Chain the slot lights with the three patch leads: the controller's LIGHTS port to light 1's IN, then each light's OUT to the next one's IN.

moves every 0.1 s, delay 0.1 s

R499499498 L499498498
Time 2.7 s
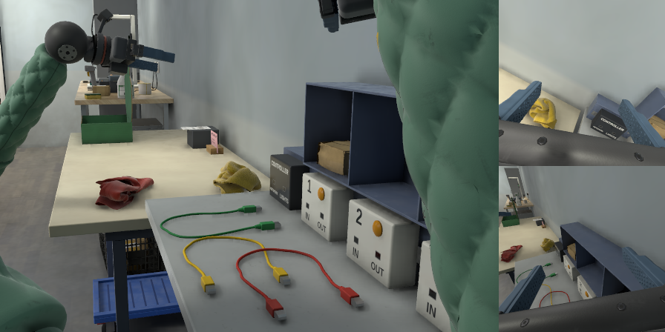C512 R539491383518516597597480485110e543597284 L454509550588520544547480414110e324590546

R499500498 L499499498
Re495503501 Le500499498
Re492503500 L500499499e499499494
Re489503499 Le499499492
Re487503499 Le498500490
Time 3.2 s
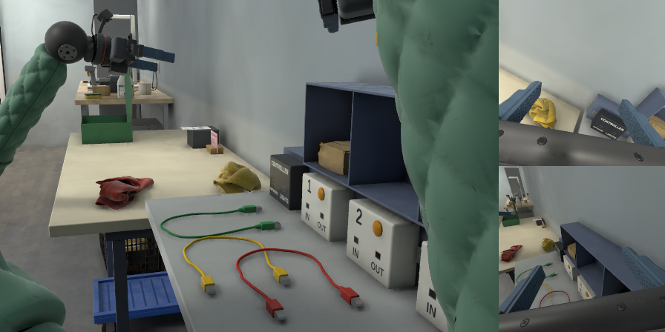C512 R539491383518517597597480485110e541597283 L454508550588520544547480414110e324590545

Re486502499 Le498499489
R500499499e486502499 Le498498489
Re488502499 L499498499e498498491
Re491501500 Le499497494
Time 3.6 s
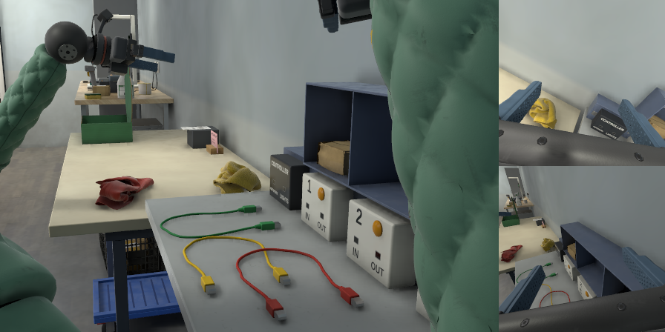C512 R539491383518516597597480485110e536598282 L454509550588520544547480414110e323590540

R500498498
hold
hold
R499499499
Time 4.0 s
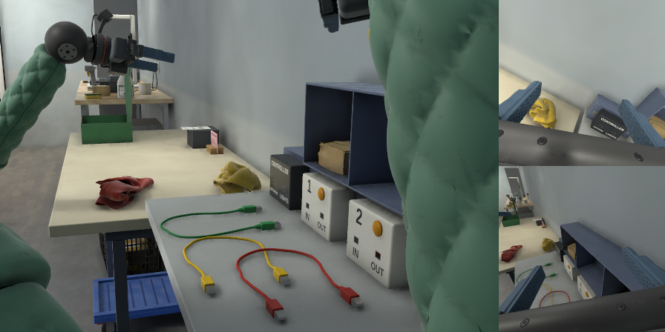C512 R539491383518516597597480485110e534598282 L454509550588520544547480414110e322590538

hold
hold
R506498496500497500500 L508501494501503499488
R514499493500493500500 L517504490501507499465
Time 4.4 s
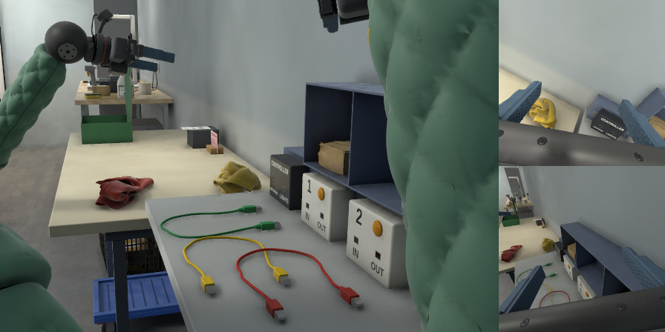C512 R540491382517517597597480486110e534598282 L455509549588519542546480413110e323590538

R522499491500489500500 L526506486501510498500
R526499490501487500500 L532508483501512497460
R526499489501486500500 L533509482501513497479e509499504
R525499489500487500500 L531508483501513497489
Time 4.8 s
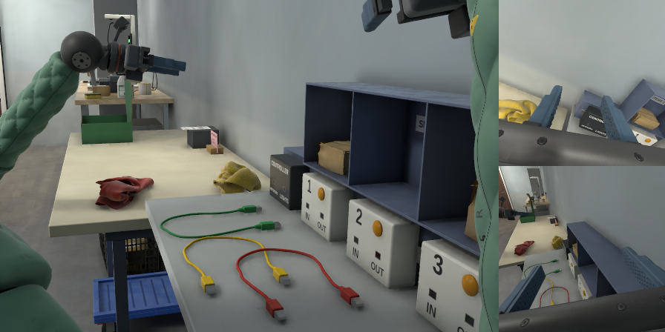C512 R549491379502516599598480501110e533599284 L467513544594516530533480408055e324589539

R520498491500490500500 L524506486501511497500
R514498493500492500500 L517504489501508498500
R507499495 L508500493500504499500
L502499497
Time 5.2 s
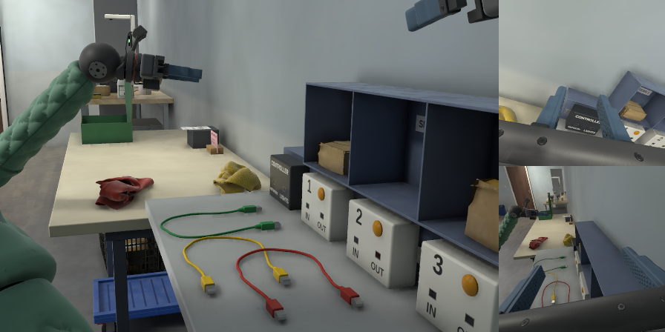C512 R557491376487516598597480516110e535598287 L476515539598513517519481404045e326589540

hold
hold
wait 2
R499498499 L499497498
R499498498
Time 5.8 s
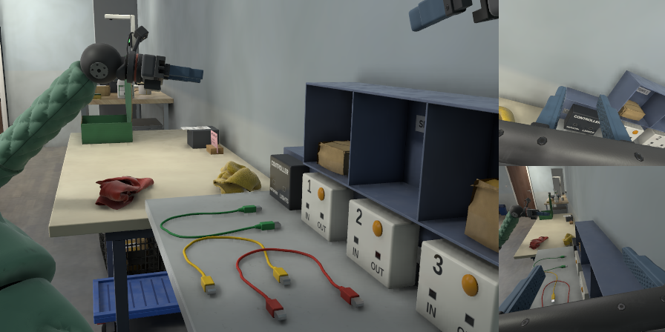C512 R557491376488516598597480516110e535598287 L476516539598513516519480404045e327588541

L499497498
hold
L499498499
hold
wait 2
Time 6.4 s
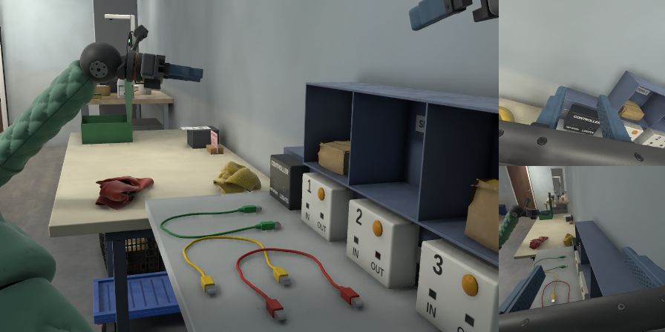C512 R557491376488516598597480516110e535598287 L476515539598513516519480404045e327588541

Re497501505 L499499499e501499498
Re495501504 Le500499495
Re492500502 Le499498494
Re491500500 Le499497494
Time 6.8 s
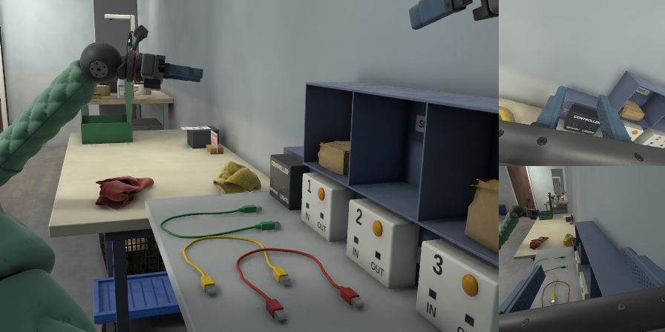C512 R557491376488516598597480515110e534598287 L476515539598513516519480404045e326588540

Re490498500 Le498495493
Re489498500 Le497495491
R499500498e487497501 Le497494490
Re486497500 Le496493489
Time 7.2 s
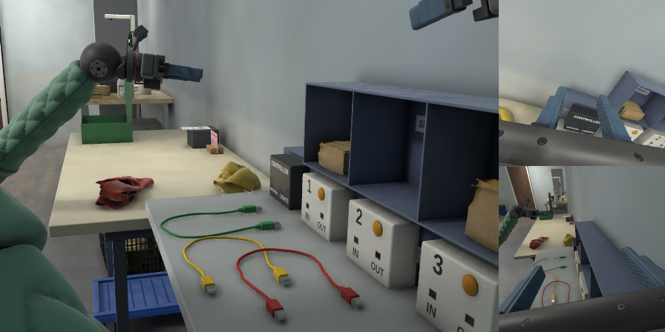C512 R557491376488516598597480515110e530597287 L476515539598513516519480404045e325587536

R499500499e485496500 Le496492488
Re485495500 Le496492487
Re485494500 Le495491488
Re485494500 Le495490488
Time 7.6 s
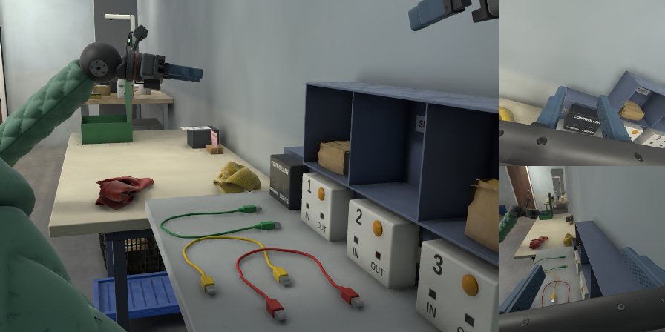C512 R557491376488516598597480515110e523595287 L476515539598513516519480404045e322584530

Re485494500 Le495489488
Re484493500 Le496489488
Re484493500 Le496489488
Re485492501 Le496488489
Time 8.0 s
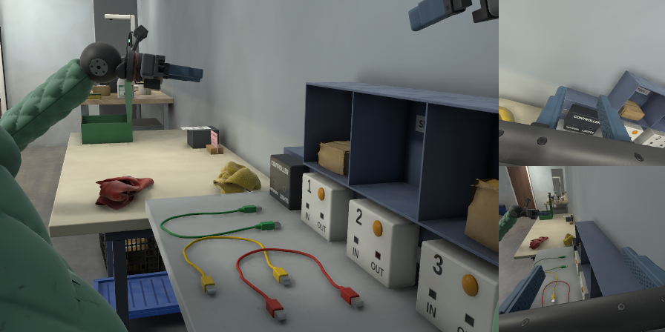C512 R557491376488516598597480515110e517592286 L476515539598513516519480404045e319580524

Re485492501 Le496488489
Re485491501 Le496487489
R499498498e485491501 Le496487489
Re485490501 Le496486489
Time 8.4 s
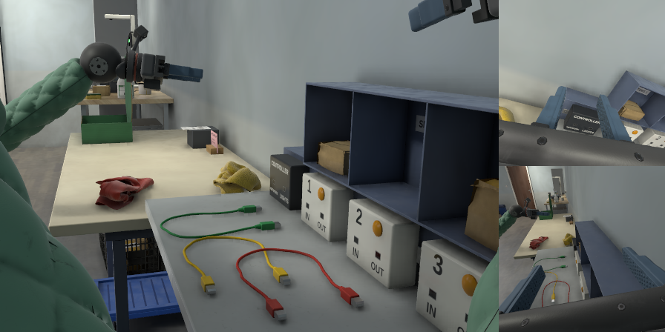C512 R557491376488516598597480515110e510589286 L476515539598513516519480404045e317575519

Re487492501 Le497488491
Re491494501 Le499491495
Re494495501 Le500493497
R500498499e496495501 L500497499e501494498
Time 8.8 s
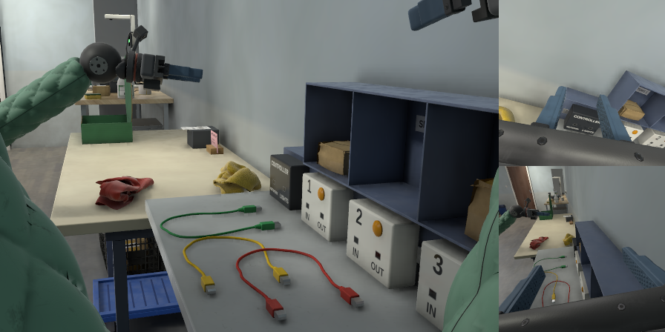C512 R557491376488516598597480515110e504586286 L476515539598513516519480404045e314570514

Re497496501 Le502496499
hold
hold
hold
